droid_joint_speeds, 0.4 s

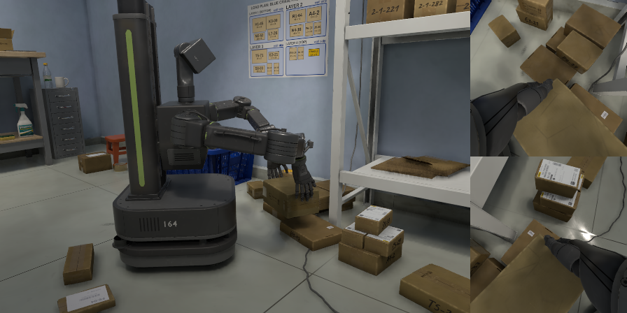R joints 82 25 -95 101 -104 70 -34, 485 30 240, -11 71 -70, 39 -61 -69, 18, tips 51 79 71, 26 106 94, 5 112 100, -17 106 95, -38 91 82. L joints 98 55 -116 128 -112 65 5, 442 156 239, 35 -62 -70, 7 -72 69, 18, tips 50 -78 70, 26 -106 94, 5 -112 100, -17 -106 95, -38 -91 82. Torso joints 50. Base. Camera 210 -1317 673, 1 97 -22, 100 -2 -3

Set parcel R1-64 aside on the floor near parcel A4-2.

[-0.02, 0.57, -0.01, 0.30, 0.03, -0.07, -0.24, 0.97, 0.000, 0.000, 0.000, 0.000, 0.000, 0.000, 0.000, 0.000, 0.000, 0.000, 0.000, 0.000, 0.000, 0.000, 0.000, -0.14, -0.62, 0.16, -0.15, -0.04, 0.14, 0.46, 0.97, 0.000, 0.000, 0.000, 0.000, 0.004, 0.002, 0.000, 0.008, 0.003, -0.001, 0.004, 0.001, 0.000, 0.000, 0.000, 0.010, 0.000, 0.000, 0.000]
